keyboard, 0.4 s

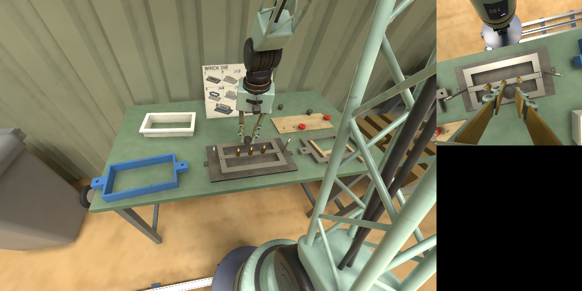R 131 505 506, 3 100 2, -98 2 20, 32. Base. Head -11 48. Camera 648, 0 74 67, 100 0 0

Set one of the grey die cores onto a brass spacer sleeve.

> a30 f5 s17 q3 x10
